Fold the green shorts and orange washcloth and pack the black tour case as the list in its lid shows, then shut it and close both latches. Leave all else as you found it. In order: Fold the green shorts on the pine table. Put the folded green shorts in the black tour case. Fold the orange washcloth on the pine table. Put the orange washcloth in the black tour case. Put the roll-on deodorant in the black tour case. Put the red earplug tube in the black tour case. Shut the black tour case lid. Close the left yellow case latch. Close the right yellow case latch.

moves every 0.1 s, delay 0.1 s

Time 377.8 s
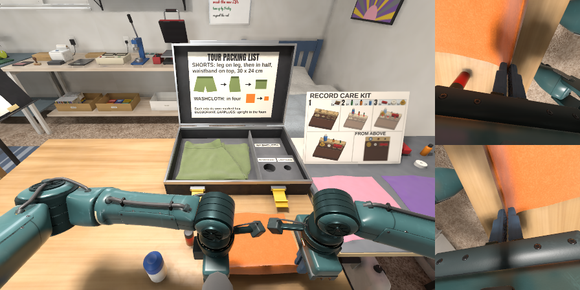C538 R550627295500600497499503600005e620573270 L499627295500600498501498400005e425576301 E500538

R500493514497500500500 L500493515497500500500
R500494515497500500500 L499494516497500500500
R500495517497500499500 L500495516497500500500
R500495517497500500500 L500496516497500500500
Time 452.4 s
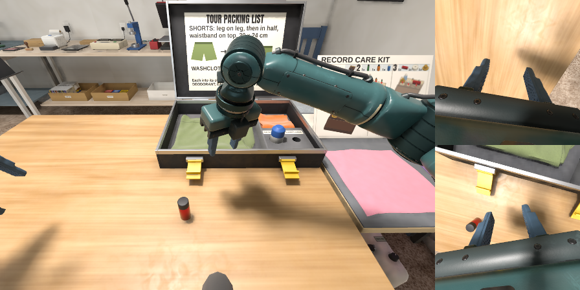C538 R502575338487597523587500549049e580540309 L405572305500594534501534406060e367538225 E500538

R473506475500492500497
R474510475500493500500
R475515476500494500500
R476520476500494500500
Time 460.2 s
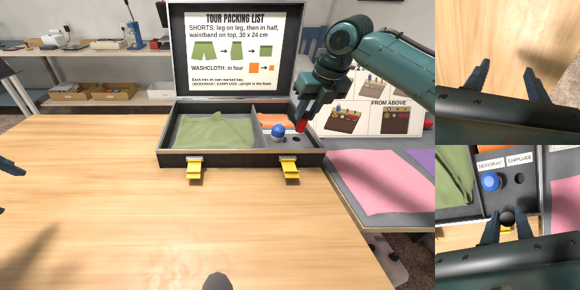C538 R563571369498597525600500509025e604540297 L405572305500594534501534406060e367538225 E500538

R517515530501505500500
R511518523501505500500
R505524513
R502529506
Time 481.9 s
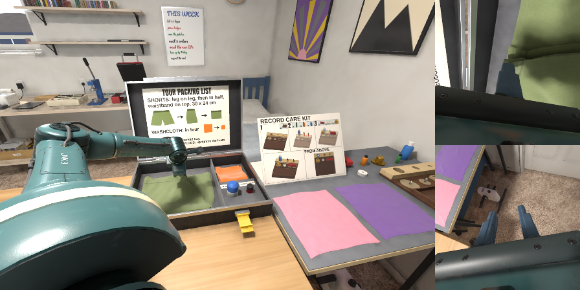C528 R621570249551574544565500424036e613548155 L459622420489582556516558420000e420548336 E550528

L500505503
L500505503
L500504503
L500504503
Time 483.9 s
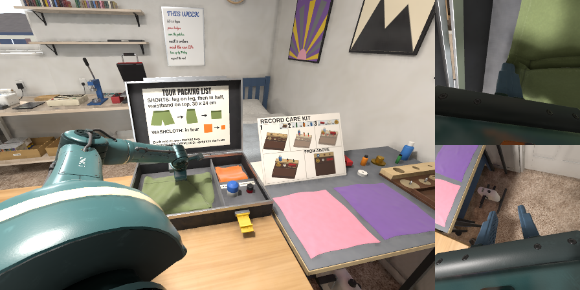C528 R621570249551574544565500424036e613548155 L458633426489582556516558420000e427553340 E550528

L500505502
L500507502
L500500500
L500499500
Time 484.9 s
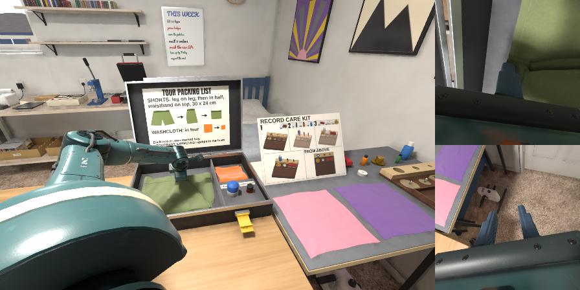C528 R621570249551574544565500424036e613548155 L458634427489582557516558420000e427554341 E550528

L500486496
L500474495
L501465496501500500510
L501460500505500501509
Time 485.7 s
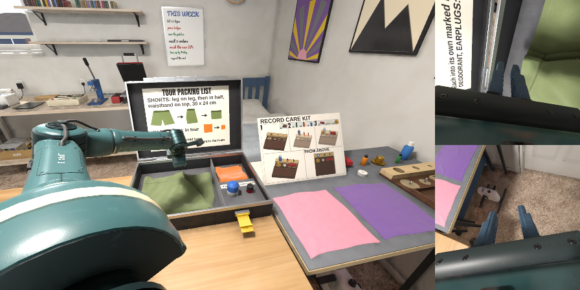C528 R621570249551574544565500424036e613548155 L459611426487575565514566427013e420546336 E550528

L501459511511500502506
L501459511511500502500
L500460511510500502506
L500461511510500502500
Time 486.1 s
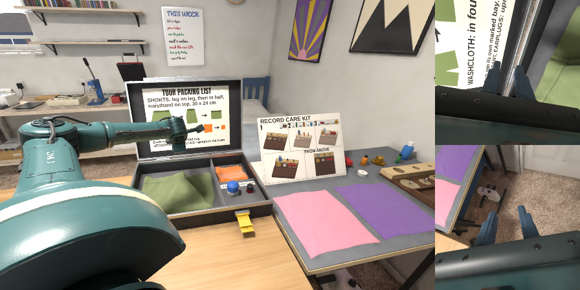C528 R621570249551574544565500424036e613548155 L459593430485563576512578438025e418544334 E550528

L500460511510500502505
L500460511510500502500
L499460511509500502504
L499462512508500501500
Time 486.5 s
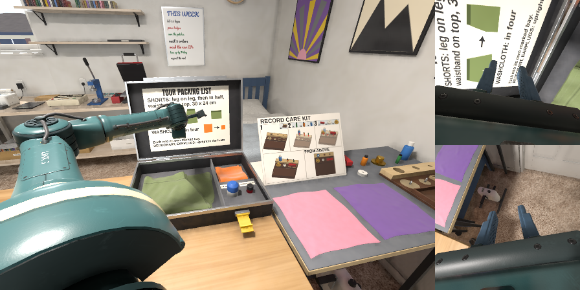C528 R621570249551574544565500424036e613548155 L459575435483551585510586450036e417544333 E550528

L499461513508500501505
L499461514508500501500
L500461514508500502504
L499462514508500502500
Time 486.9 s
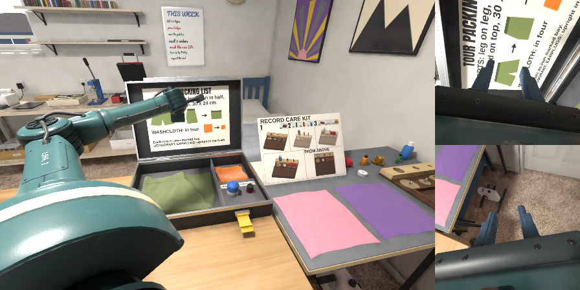C528 R621570249551574544565500424036e613548155 L459559440483540590508592460045e419544335 E550528

L499462515508500501505
L499462516508500501500
L499463516507500501500
L499470513506500501500
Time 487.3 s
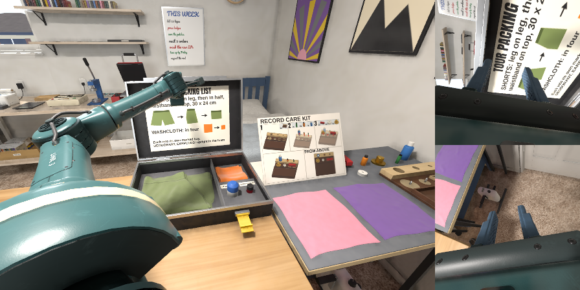C528 R621570249551574544565500424036e613548155 L458542447482530594506596471054e423546338 E550528

L500480508505500501500
L500490504
L500497501501500500503
hold
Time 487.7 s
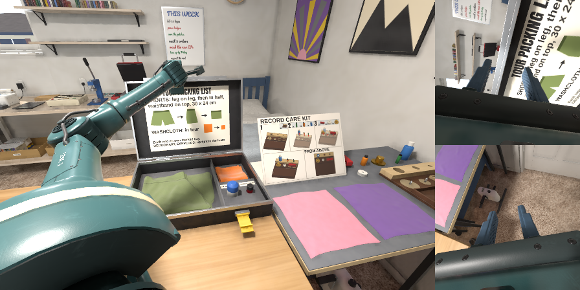C528 R621570249551574544565500424036e613548155 L458533451481523595504597477054e427546341 E550528

L500500500
hold
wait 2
L499500501500500500497
L499500504500500500497
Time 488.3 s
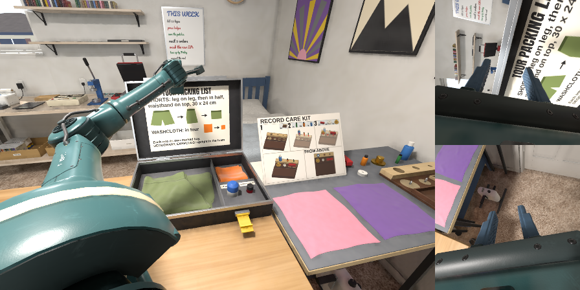C528 R621570249551574544565500424036e613548155 L458533451482523596505597477056e427546341 E550528

L499500505
L499500505
L499500506
L499500506499500500500e504498504
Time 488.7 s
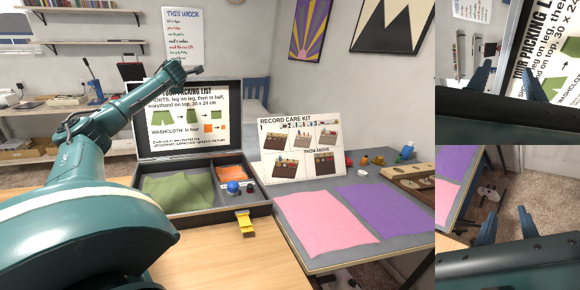C528 R621570249551574544565500424036e613548155 L457533453481523596505597477054e428547342 E550528

L499500506e504498503
L499500505e504499503
L499501505e504501503
L499500506500500500497e504500503
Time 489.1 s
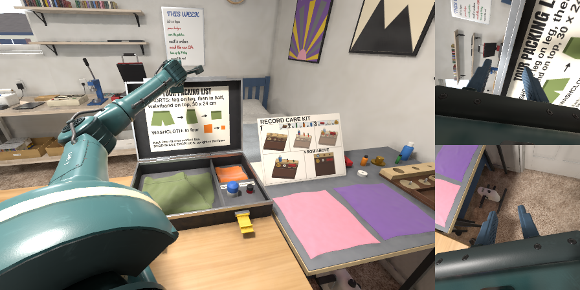C528 R621571249551574544565500424036e613548155 L457533455481524595504597476054e431547343 E550528

L499500506
L499500505
L499500505499500500500
L499500506
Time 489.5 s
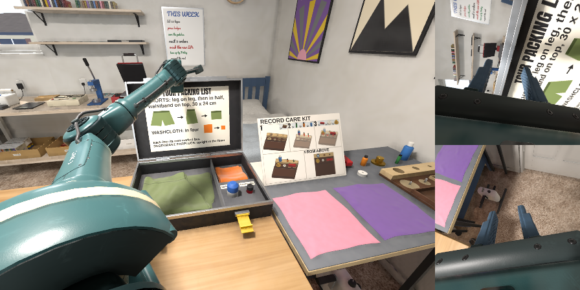C528 R621570249551574544565500424036e613548155 L456533458481524595504597476051e432547344 E550528

L499500506
L499500506
L498500505
L499500505
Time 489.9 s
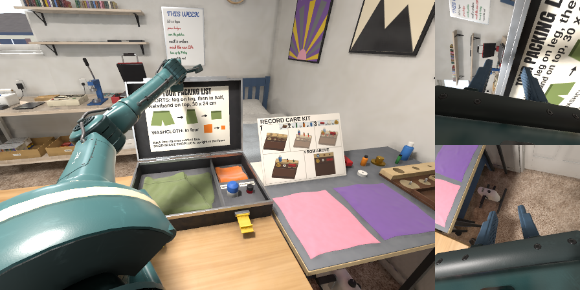C528 R621571249551574544565500424036e613548155 L456533460482525595505597475051e435547345 E550528

L499500506
L499500506
L499500506499500500500
L499500505499500500497
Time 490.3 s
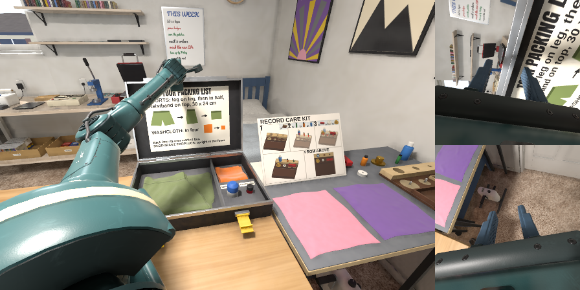C528 R621571249551574544565500424036e613548155 L455534463482525595504597475051e437547346 E550528

L500500505
L499500506
L499501506
L499501505
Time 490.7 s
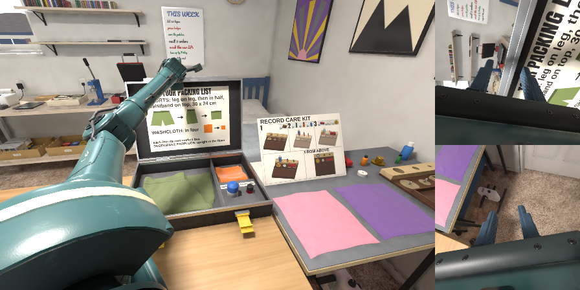C528 R621570249551574544565500424036e613548155 L455534465482526595505597474048e440547347 E550528

L498501505
L499501506
L499501506
L499501505
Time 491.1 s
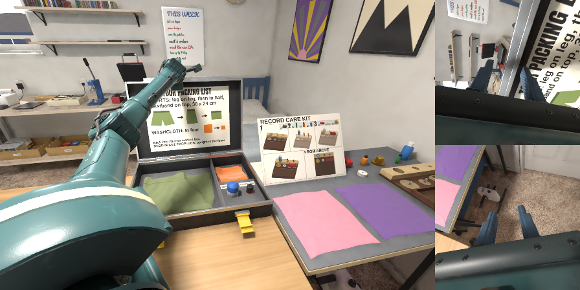C528 R621570249551574544565500424036e613548155 L454534467482526595505597474048e443546348 E550528

L499501505
L499502505
L499502506
L499502506
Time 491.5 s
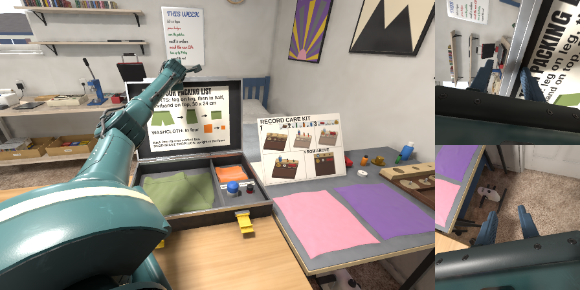C528 R621571249551574544565500424036e613548155 L454535470482526595505597474048e445546349 E550528

L499502505
L499502505
L498502505
L500500500
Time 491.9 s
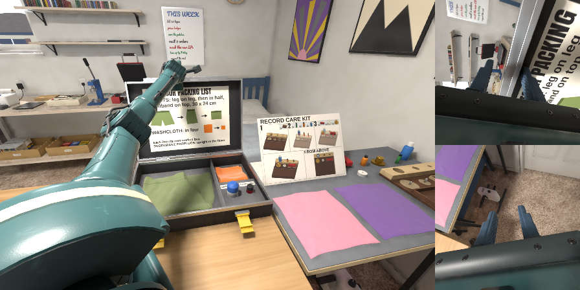C528 R621571249551574544565500424036e613548155 L453535472482526595505597474048e449545350 E550528

hold
hold
hold
hold
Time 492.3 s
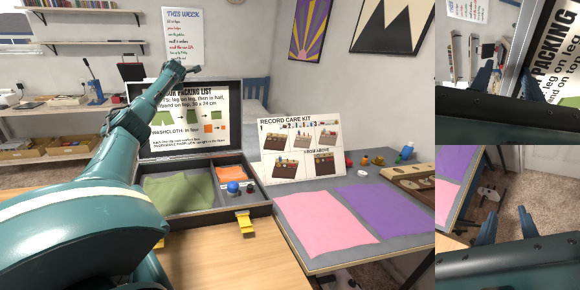C528 R621571249551574544565500424036e613548155 L453535472482526595505597474048e448545350 E550528

hold
L500500500500500500496
hold
L500500500500500500496
hold
L500500500500500500496
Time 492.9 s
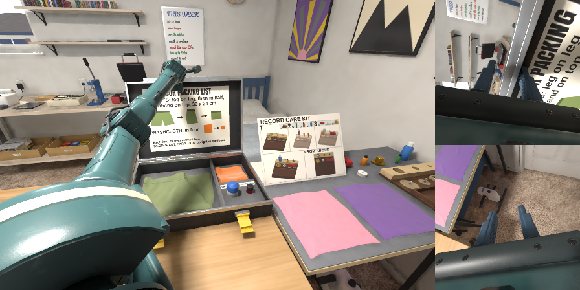C528 R621571249551574544565500424036e613548155 L454536472482526595505597474040e448545350 E550528

hold
L500500501501500500496
hold
L499500501500500500497
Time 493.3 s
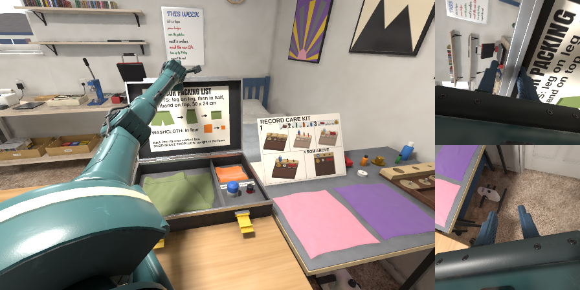C528 R621571249551574544565500424036e613548155 L454536472482526595505597475033e448545350 E550528

hold
L499499501500500500496
hold
L500500501500500500496
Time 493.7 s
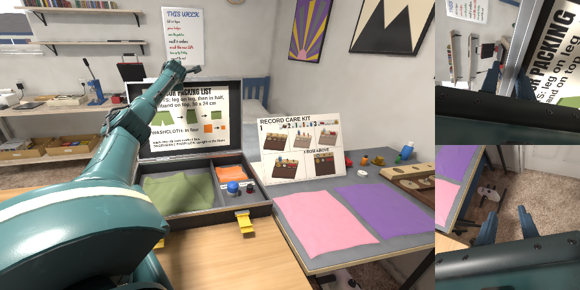C528 R621571249551574544565500424036e613548155 L454536472481526595505596474027e448545350 E550528

hold
L500498501501500500496
hold
L499497501501500500496
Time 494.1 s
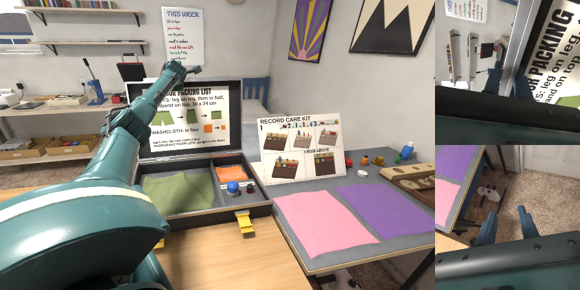C528 R621570249551574544565500424036e613548155 L454536471481527594505596474021e448545350 E550528

hold
L499497501501500500496
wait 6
L500496500
L500495497
L501494492
L502493487
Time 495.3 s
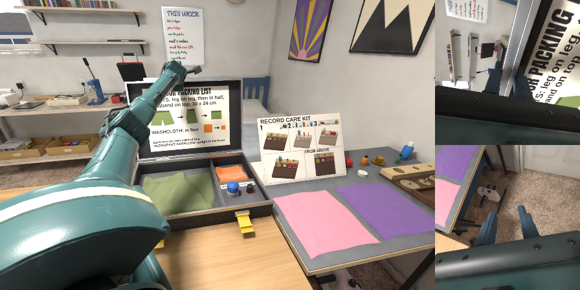C528 R621570249551574543565500424036e613548155 L454536471481526595505596474020e448546349 E550528

L503492483
L503491482
L503491482501500500500
L503491482503500500500
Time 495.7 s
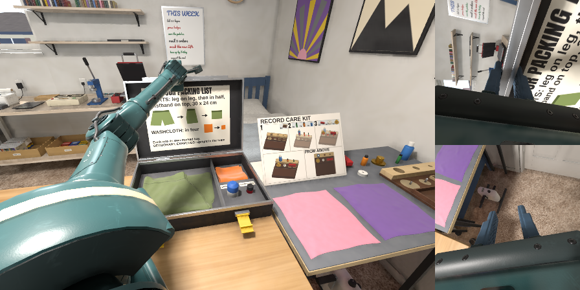C528 R621570249551574543565500424036e613548155 L455535465481526595505597475020e441547347 E550528

L503489481505500501500
L503492480
L503494480
L503496481
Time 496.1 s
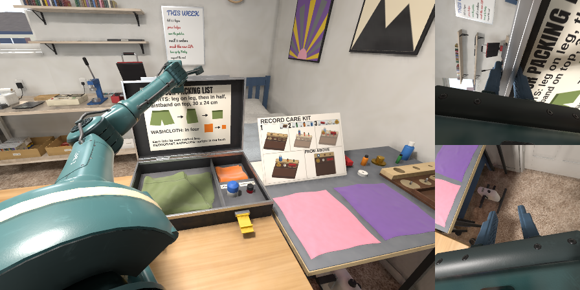C528 R621570249551574543565500424036e613548155 L456534457480520596503598480021e431547342 E550528

L503496481
L503497481
L503498482
L503499482500500500500
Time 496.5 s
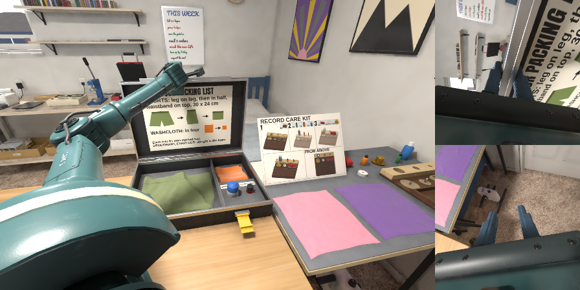C528 R621570249551574543565500424036e613548155 L458534451480520596503598480021e427546340 E550528

L503500481
L503501481
L502501485
L501500491
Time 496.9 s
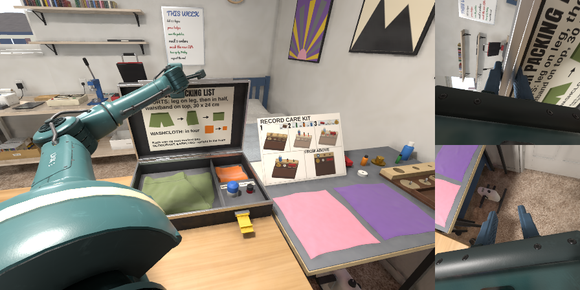C528 R621571249551574544565500424036e613548155 L459534444480519596503598482021e422545337 E550528

hold
hold
L500499496
L501500493500500500500
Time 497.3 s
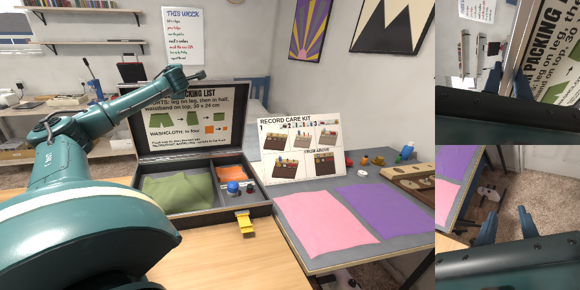C528 R621571249551574543565500424036e613548155 L459534442480519596503598481021e421545336 E550528

L501500490502500500500
L502500488502500500500
L502501487502501500500
L502501487503501500500
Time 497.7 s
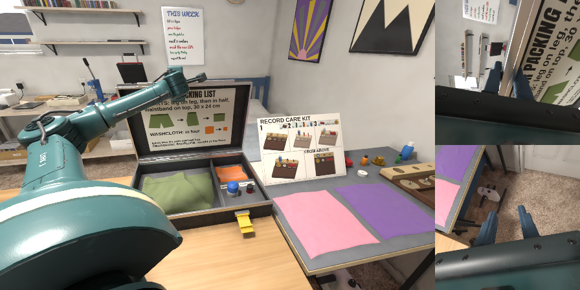C528 R621571249551574544565500424036e612548155 L460534438480515597503599485021e419544335 E550528

L502501487503501500500
L502501487502501500500
L502502487502501499500
L502502487502500499500
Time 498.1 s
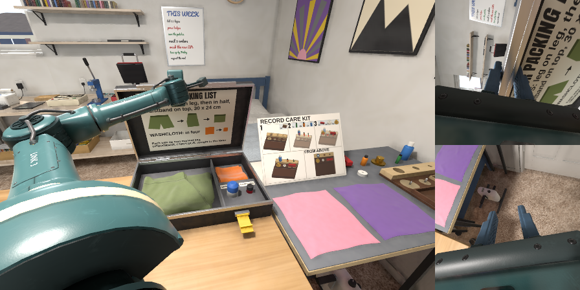C528 R621571249551574544565500424036e613548155 L461535433481510598501600490021e416542332 E550528

L501502487502500499500
L501502488502501499500
L501502488502501499500
L501502487502500500500
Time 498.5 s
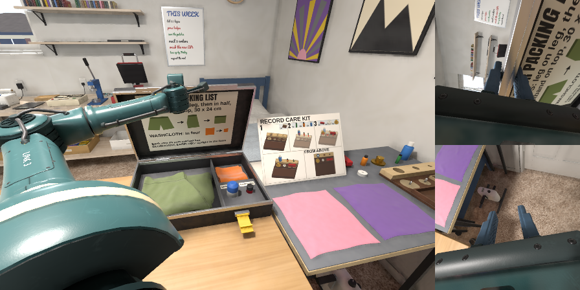C528 R621571249551574544565500424036e612548155 L462536428481505598501600495021e413541330 E550528

L501503487502500500500
L501502488502500499500
L501502490501500499500
L500501493501500499500
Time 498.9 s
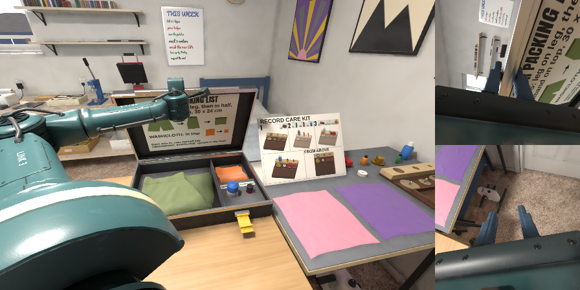C528 R621571249551574544565500424036e612548155 L463537423480501598500600499021e412540328 E550528

hold
hold
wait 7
L499497499499501499504
L499497499499501499510
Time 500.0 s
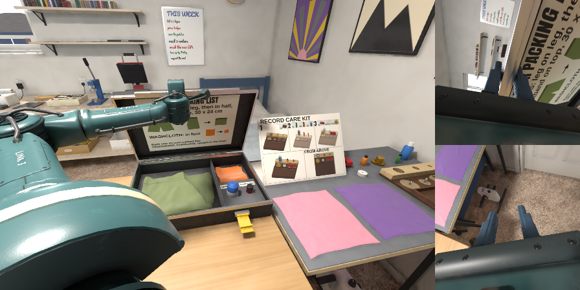C528 R621571249551574544565500424036e612548155 L463538422480501598500600499021e411539327 E550528

L499495499499501498509
L499495499498501499521
L500495500498500499500
L500494499499500499500
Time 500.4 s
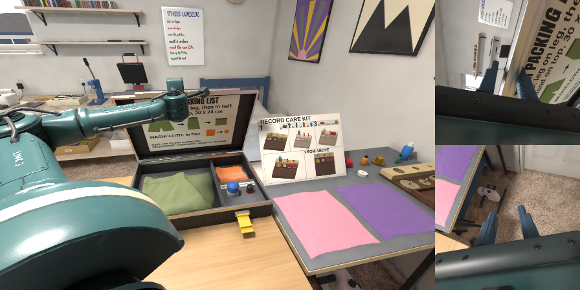C528 R621570249551574544565500424036e613548155 L463537422482503598501600497032e411539327 E550528

L500498500
hold
L500499500
hold
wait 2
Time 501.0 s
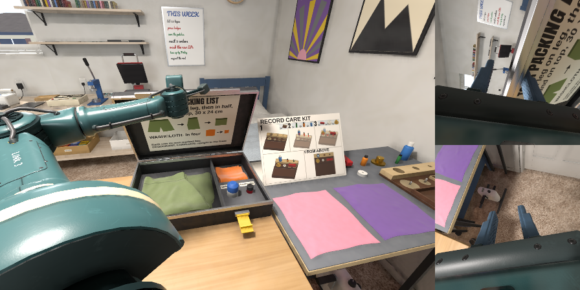C528 R621571249551574544565500424036e613548155 L463535422482504598502600496046e411539327 E550528

L500500498499500500500
L501501495498500500500
L502503491498500500500
L503504488497500500500
L503504487497500500500
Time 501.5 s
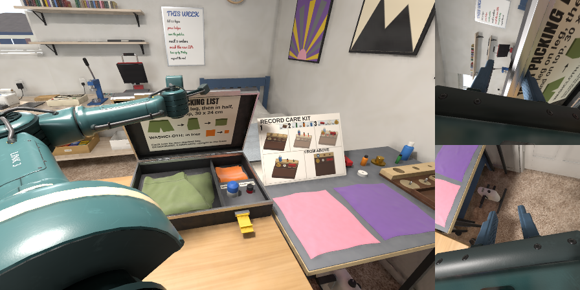C528 R621570249551574544565500424036e613548155 L464537419481506598501600494046e410539326 E550528

L503504487497500499500
L503504487497499499500
L503504487497499500500
L503504486497500500500
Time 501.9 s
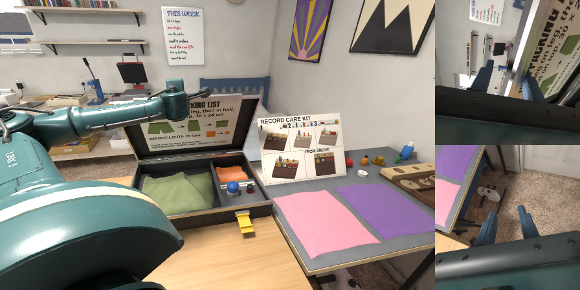C528 R621570249551574543565500424036e613548155 L465539415481511598502599489047e410538325 E550528

L503504486497501499500
L503504486497500499500
L503504486497500499500
L503505486496500499500
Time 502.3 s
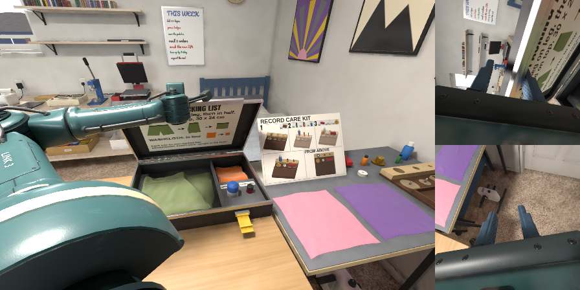C528 R621570249551574543565500424036e613548155 L466542410481515597503599485047e409537324 E550528

L503506487496500499500
L502504490
L501503493498500499500
L501501496
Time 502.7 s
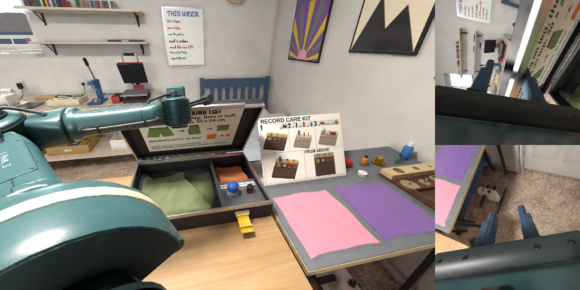C528 R621570249551574544565500424036e613548155 L467545405481520596504598480046e408537323 E550528

hold
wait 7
L502499499
L503499499 B500500502
L505499500500501500500 B500500503
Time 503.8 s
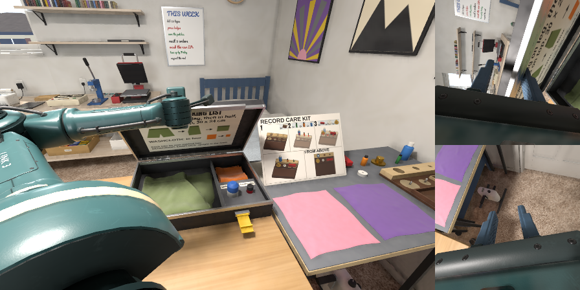C528 R621570249551574544565500424036e613548155 L467546405481521596504598479046e408537323 E550528

L505499500 B500500504
L506499501500501500500 B500500504
L507499501500501500500 B500499505
L508499501500502500500 B500499506
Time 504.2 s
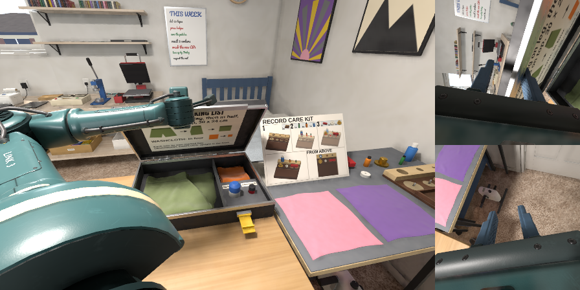C528 R621570249551574544565500424036e613548155 L469545405482521596504598479046e409538325 E550528

L510499501 B500499508
L511499501501502500500 B500500509
L512499501501502500500 B500500509
L512499501500502500500 B500499510
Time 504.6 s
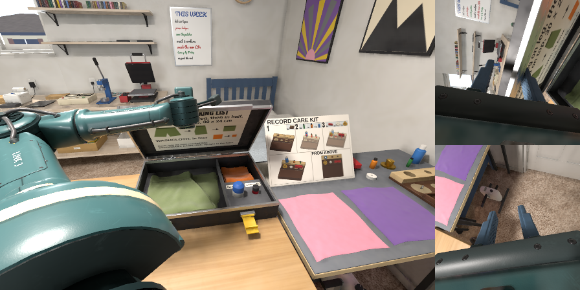C528 R621571249551574544565500424036e612548155 L473545406485521597503598480046e411539327 E550528

L513499501500502500500 B500499511
L515499501500502500500 B500499512
L516499501500503500500 B500499512
L517499501500503500500 B500499513
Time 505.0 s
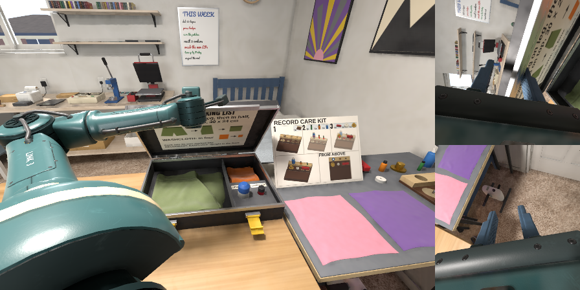C528 R621570249551574544565500424036e612548155 L479546407488521597502598479046e415541331 E550528

L518499501500503500500 B500499514
L519499501500503500500 B500499515
L520499501500503500500 B500499515
L521499501500503500500 B501499516
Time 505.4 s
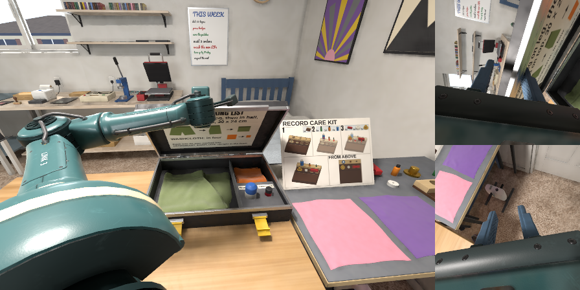C528 R621570249551574544565500424036e612548155 L487546408492521597501598479046e419544335 E550528

L522499501500504499500 B501499517
L524499501500504499500 B500499518
L524499500500504500500 B500499519
L524499500501504500500 B500499519
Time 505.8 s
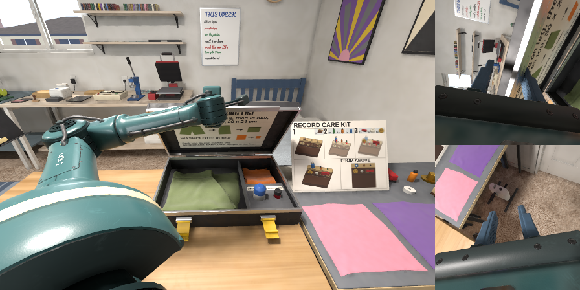C528 R621570249551574544565500424036e612548154 L497546408497522598501598479046e426547340 E550528

L525499499501504500500 B500499520
L526499499500504500500 B500499520
L526499499500504500500 B500498521
L527499498500505500500e517503508 B500498521
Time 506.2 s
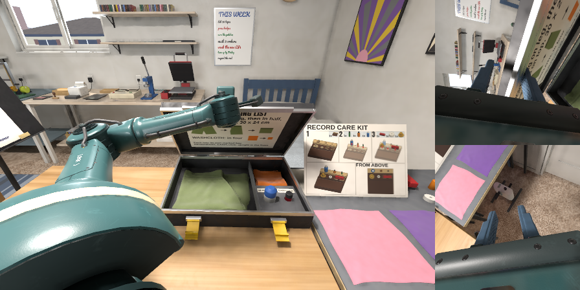C528 R621570249551574544565500424036e612548154 L507545408503521598499598479046e433551344 E550528

L527499497500505500500 B500498522
L528499497500505499500 B500499522
L529499497500504500500 B500499523
L529499496500505500500 B500499523
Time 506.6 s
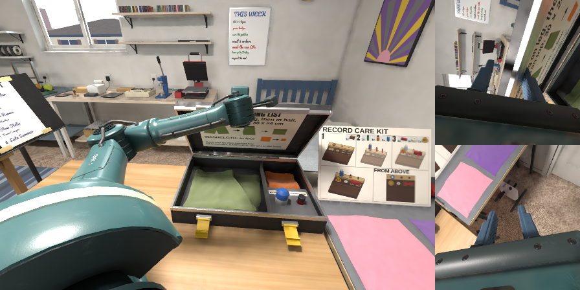C528 R621570249551574544565500424036e612548154 L519545407510521597498598479046e441553347 E550528

L530499495500505500500 B501498524
L529499495500505500500 B501498524
L530500494500505500500 B500498524
L530500494500505500500 B500499524
